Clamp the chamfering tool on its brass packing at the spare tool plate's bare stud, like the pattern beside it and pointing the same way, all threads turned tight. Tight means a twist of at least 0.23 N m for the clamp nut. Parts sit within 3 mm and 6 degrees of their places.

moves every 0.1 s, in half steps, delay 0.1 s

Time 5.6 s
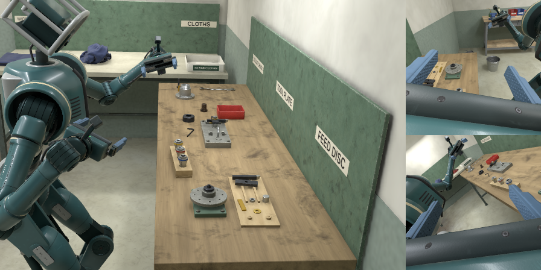C521 R441615555526507596590535474110e376665515 L468603685510507401404528492110e404646745

hold
B501501500
B505505500
B510511499
B515517498
B519522498
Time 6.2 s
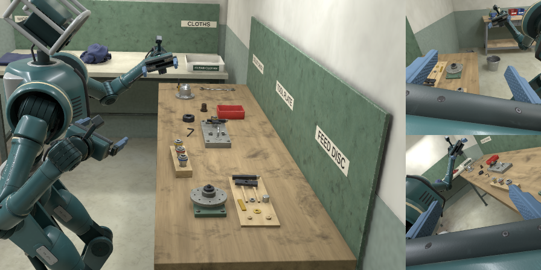C521 R442615557526507596590534474110e378665517 L469603687510507401404528492110e405646747

B524526498
B527530497
B530533497
B532536497
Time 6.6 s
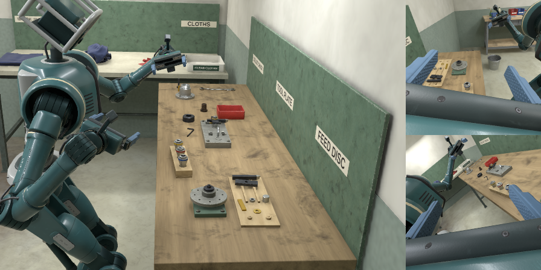C521 R450615568526507596590535473110e385665529 L478603698509507401404528493110e414646758

B534537497
B535538496
B535538496
B534538497
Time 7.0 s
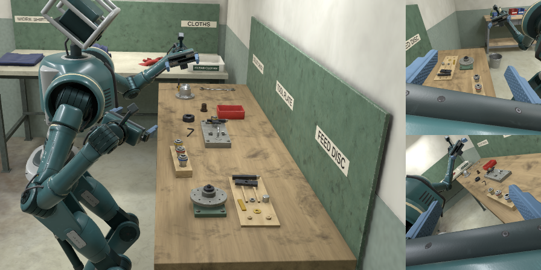C521 R461615584527507596590535472110e396665545 L491603713508507401404528494110e428646774

B533536497
B530533497
B527530497
B524527498
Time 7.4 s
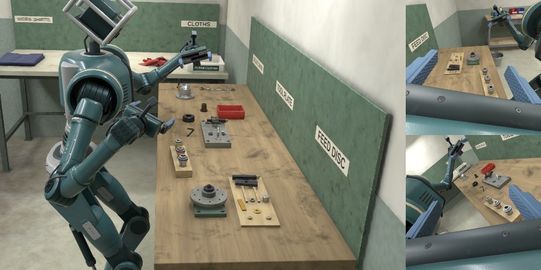C521 R473615600528507596589535471110e407665561 L503603729507507401404528495110e441646790

B520522498
B515517498
B510511499
B505506500
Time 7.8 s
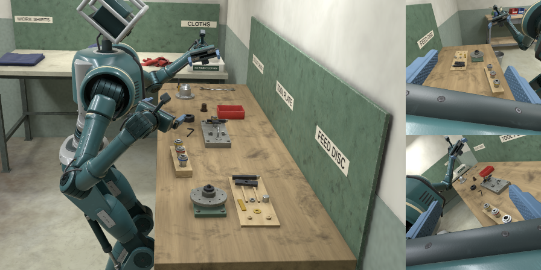C521 R480615610529507595589535471110e415665572 L512603739507507400404528496110e449646800

hold
hold
hold
hold
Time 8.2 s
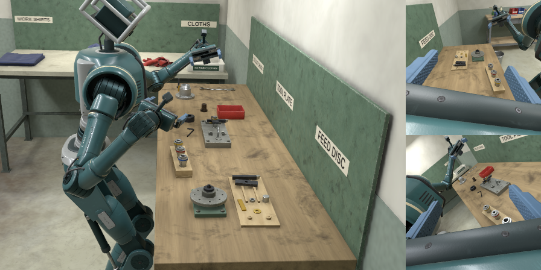C521 R481615611529507596589535471110e416665573 L512603740507507400404528496110e451646802

R504500501
R508502501500498498500
R514504502499496496500
R520506505499494494500e527504498
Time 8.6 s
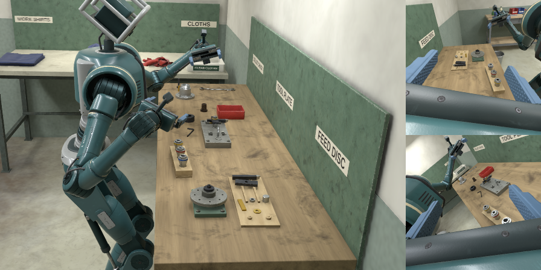C521 R482615611528507596589534471110e416665573 L512603740507507400404528496110e451646802

R525506506499492494500e535506497
R531508508499492492500e541504498
R537510511497490492500e543500494
R542510514495488491500e549498493
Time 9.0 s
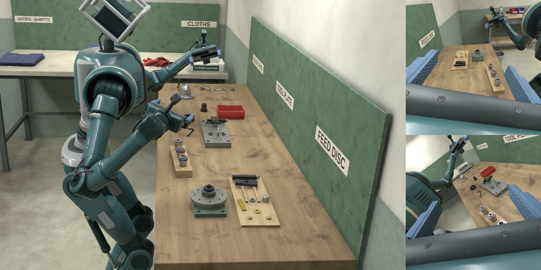C521 R487616613524506597592529476110e423666572 L513603740507507400404528496110e451646802

R546512517493488489500e554494491
R550514521492488489500e556492492
R553518526490486488500e560488492
R557520528488486488500e564484493
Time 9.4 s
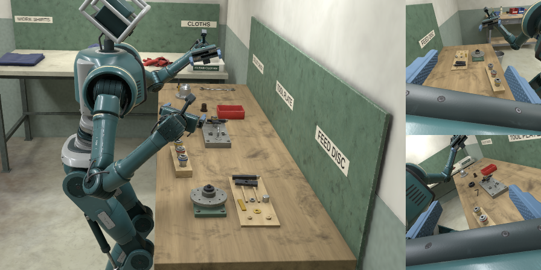C521 R496619616515509598596522483110e434665571 L513603740507507400404528496110e451646802

R558524530484486488500e564480491
R558528532482486487500e564476491
R558530532479484489500
R558534530475486488500
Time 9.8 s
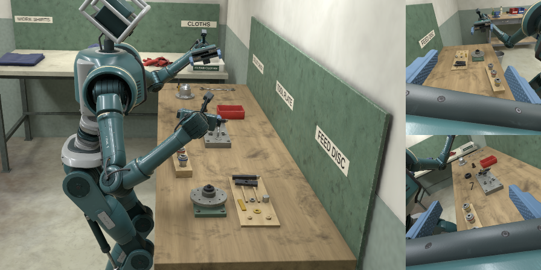C521 R508624622505518598599512492110e447661569 L513603740507507400404528496110e451646802

R559538527472486486500e558458490
R556542518470488486500e554454489
R555544510467488487500e548452489
R552546501465490489500e544450488
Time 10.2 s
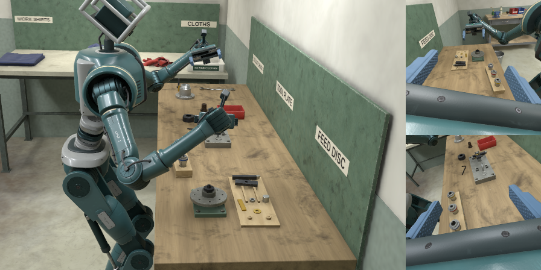C521 R520631628497537593600502502110e460653567 L513603740507507400404528496110e451646802

R550548489465492489500e538446487
R548550476463492489500e532446488
R544548464463492491500e526448490
R541544451463494493500e522442487
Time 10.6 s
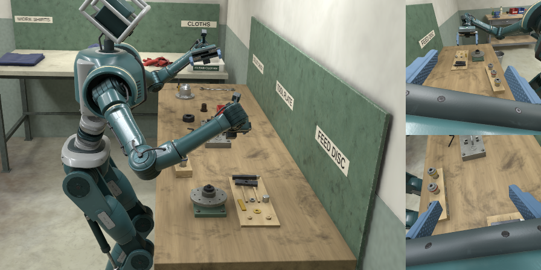C521 R531641626495559581599495510110e468642565 L513603740507507400404528496110e451646802

R539542441463496493500e516448488
R534538432463498493500e512448488
R526532427464498495500e506454489
R521526420466500497500e504454488
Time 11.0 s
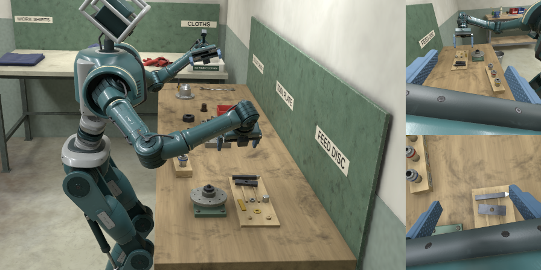C521 R539650615496578562599493515110e472631563 L513603740507507400404528496110e451646802

R518522418470500498500e499460490
R513518419472500498500e495462489
R508514418474500500500e495468491
R502512426478502501500e495472491
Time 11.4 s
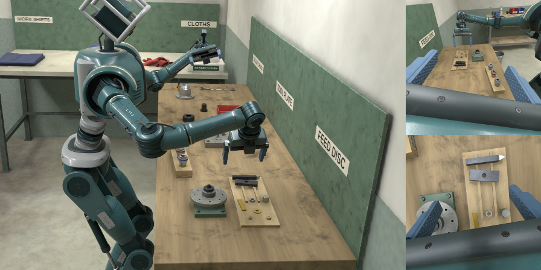C521 R543655598497590544598495517110e472622561 L513603740507507400404528496110e451646802

R500508431480502501500e497478493
R499504439482502501500e495482495
R497502449486502502500e495482495
R498502459490500501500e495484495
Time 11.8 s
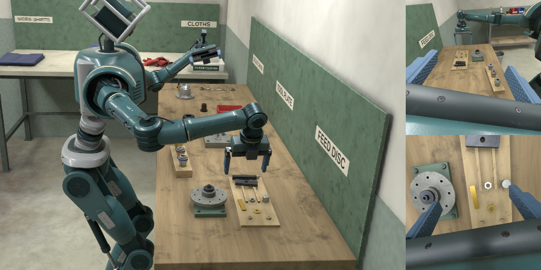C521 R543657584497595530599498516110e471618559 L513603740507507400404528496110e451646802

R498502469492500501500e498492498
R499502482e496492497
Re498500500
hold
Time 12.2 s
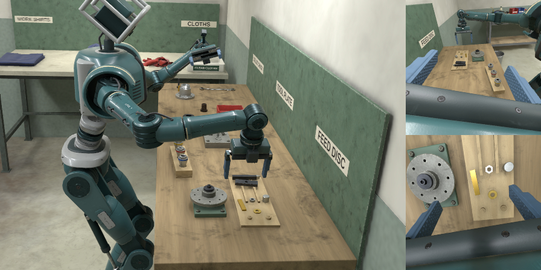C521 R543657577496597524599500516110e471615559 L513603740507507400404528496110e451646802

R500500500
hold
R500500500500500500460
R500506502500500500460
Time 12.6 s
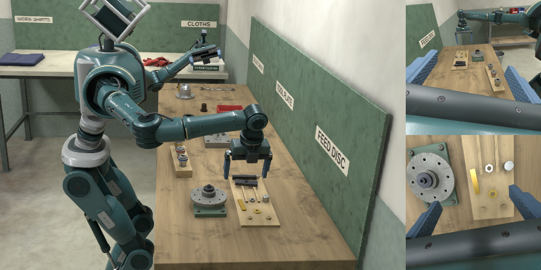C521 R543657577496597524599500516110e471616559 L513603740507507400404528496110e450646802

R500518502498500500460
R499534504498500500460
R499546504500500500460
R501554504500500500460
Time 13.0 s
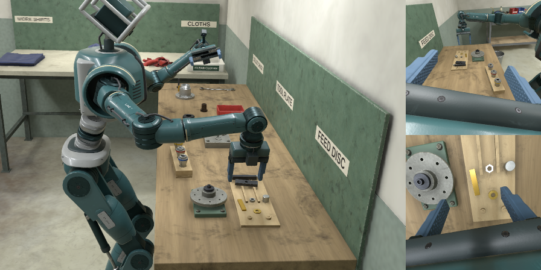C521 R543661577496597523599500516080e470617559 L513603740507507400404528496110e450646802

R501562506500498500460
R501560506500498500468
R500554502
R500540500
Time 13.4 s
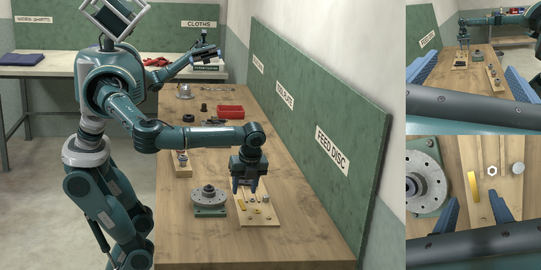C521 R543673579496597524599500517044e470620559 L513603740507507400404528496110e450646802

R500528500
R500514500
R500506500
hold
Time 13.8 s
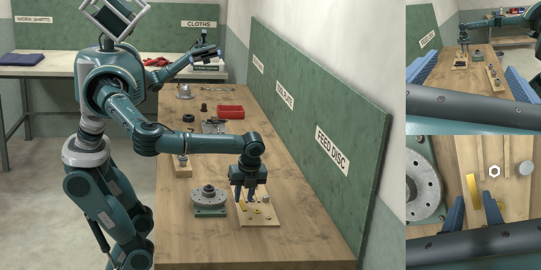C521 R543679579496597524599500517030e470622559 L513603740507507400404528496110e450646802

hold
hold
R486490496500508500500
R473484494500518500500
R461484490500526500500
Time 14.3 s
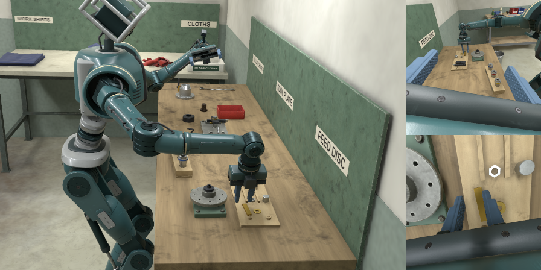C521 R542679579496597524599500515030e469622559 L513603740507507400404528496110e450646802

R457490490500530500500
R453502487500532500500
R455514488500532500500
R463520491500526500500
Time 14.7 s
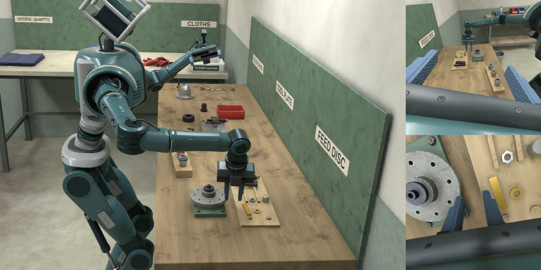C521 R533677576501597524600500494030e458618553 L513603740507507400404528496110e450646802

R471522494500518500500
R478524499502508502500
R484524502
hold
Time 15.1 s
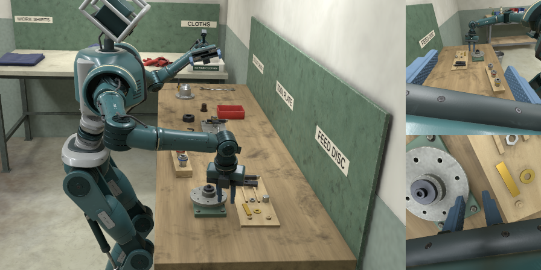C521 R529678574507597523598498480029e451615550 L512603740507507400404528496110e450646802

hold
R497516504489494505500
R509508505479488503500
R522500505473482502500
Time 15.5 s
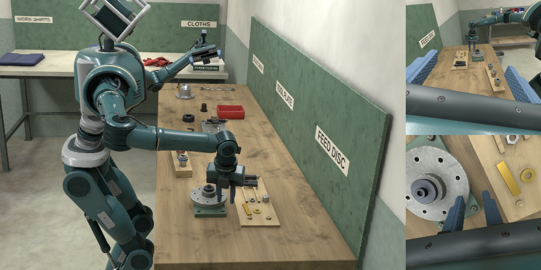C521 R529678574506598521598498481030e452615551 L512603740507507400404528496110e450646802

R532492504472480500500
R536490501470482500500
R534490501470482498500
R534496501470482500500
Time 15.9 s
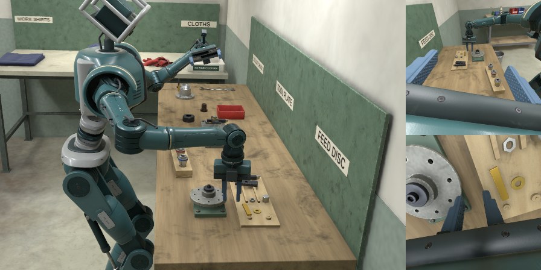C521 R534677575504600502600496494030e460618553 L513603740507507400404528496110e450646802

R532502503469482502500e542502520
R534506503469482502500e543502522
R532508501469482502500e541508524
R528512502473486502500
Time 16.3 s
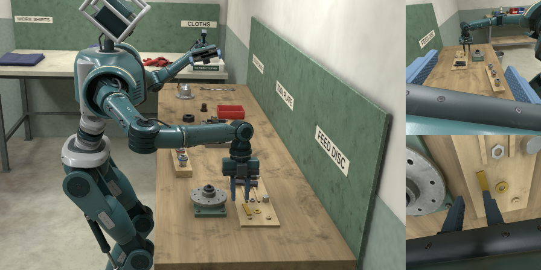C521 R541677575505598481600497508030e469619558 L513603740507507400404528496110e451646802

R522512501478488501500
R514508502488492500500
hold
hold
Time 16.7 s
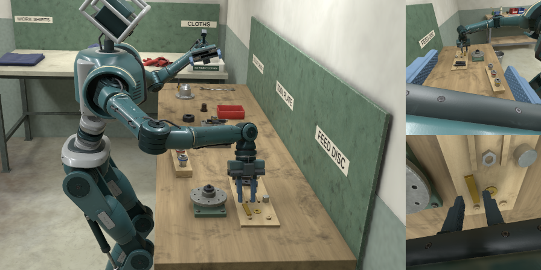C521 R546679575506594466599500517030e474621562 L513603740507507400404528496110e451646802

R500500500500500500500
R500502500
R500516498
R499530496
R499530496
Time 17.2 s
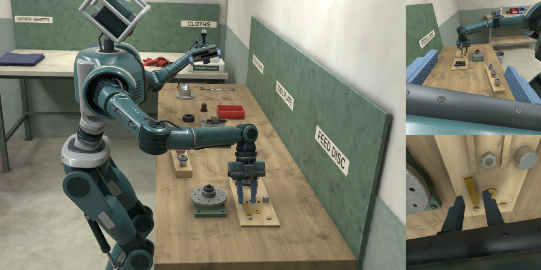C521 R546681575506594466599500517030e475622562 L512603740507507400404528496110e451646802

R500520498
R500508500
hold
hold
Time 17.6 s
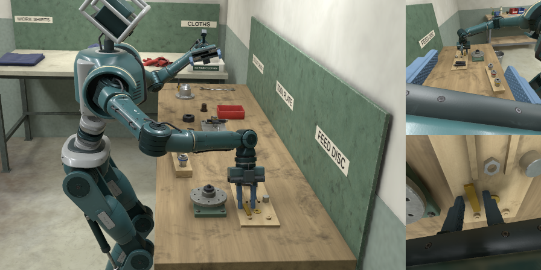C521 R546685575506594466599500517030e475623562 L513603740507507400404528496110e451646802

R500500500500500500478
hold
hold
hold
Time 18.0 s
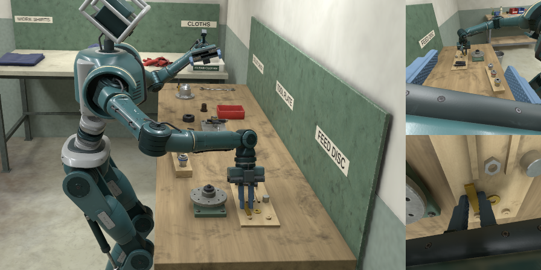C521 R546685575506594466599500517014e475623562 L513603740507507400404528496110e451646802

hold
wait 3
R500476500 L500484516
R499452506 L497466534
R498430526500494500500 L496446554
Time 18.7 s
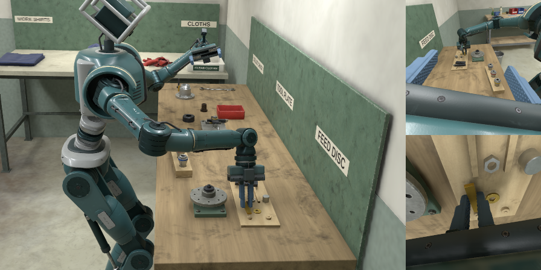C521 R546682575506594466599500517013e475623562 L513601742507507400404528496110e451645802

R495430552502486502500 L495438564
R492444582502476502500 L496444556
R488468601504472503500 L497462538
R486482611504470503500 L499480518
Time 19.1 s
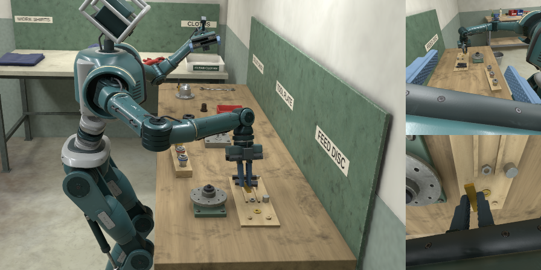C521 R544669587509594468596500529013e476619563 L511589753507507400404528496110e453638805

R488484613504468503500
R489484609502468502500
R488484611504468503500
R486486611504468503500
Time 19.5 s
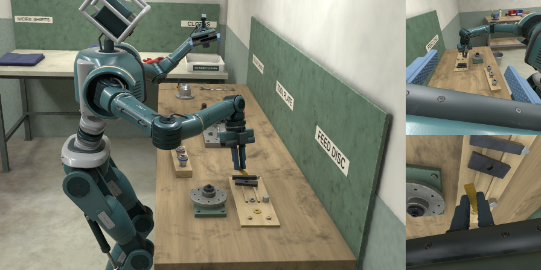C521 R541666610515595472587501550013e483620568 L511588755507507400404528496110e454636805

R486488613504468501500
R486488611502470500500e544488549
R486490613502468500500e546480557
R488490613502468500500e546482563 L500500502
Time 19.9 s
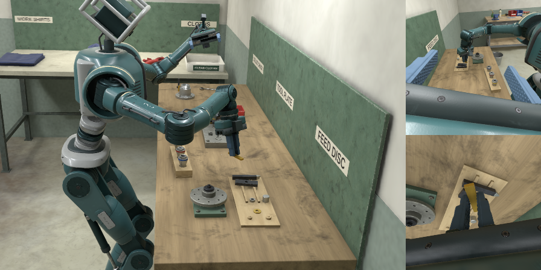C521 R538663633519596478573501568013e492620578 L511588755507507400404528496110e454636805

R486492613502468500500e543480567
R486494611502468500500e541472570
R486494611502468500500
R486496611502468498500
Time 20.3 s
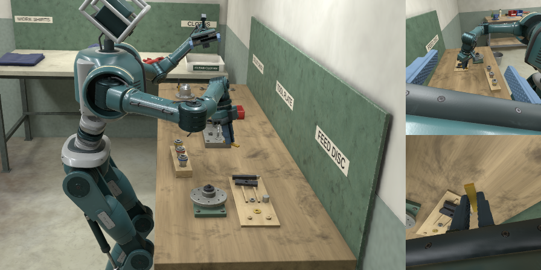C521 R535662657524596484556500583013e501615591 L511588755507507400404528496110e454636805

R486498611500468498500
R486500613500468498500
R486502613500468498500
R486506611501468496500
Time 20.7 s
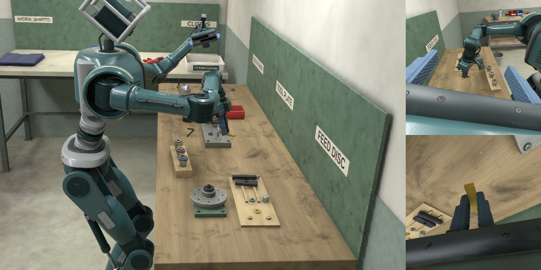C521 R532661680527596490535500594013e507614609 L511588755507507400404528496110e454636805

R486506611499468496500
R486506611499470496500
R486506611501468496500
R486508611501468496500
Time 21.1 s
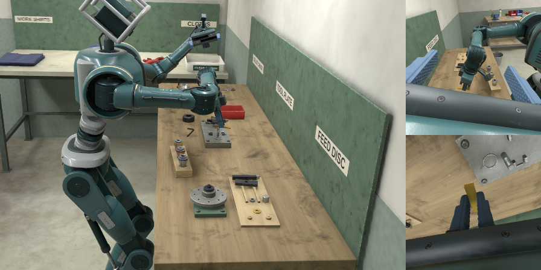C521 R529663703531595496513500599013e509613628 L511588755507507400404528496110e454636805

R485508605501470496500
R489510581501476496500
R495512550500484498500
R499508522
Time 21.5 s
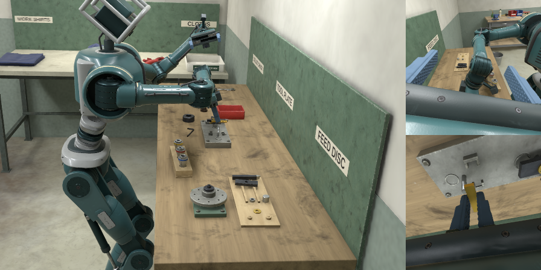C521 R526665722534594502494500600013e506613645 L511588755507507400404528496110e454636805

R499504508
hold
hold
R497508495
R495520493
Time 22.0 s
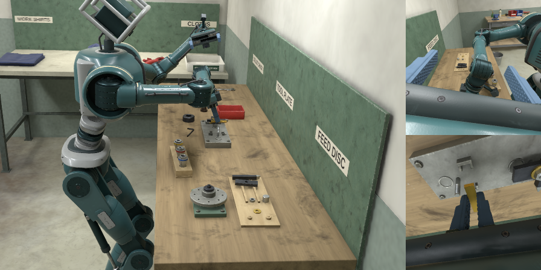C521 R526666724534594503492500600013e505614648 L511588755507507400404528496110e454636805

R497542493e499530494
R498556498
R500544500
hold
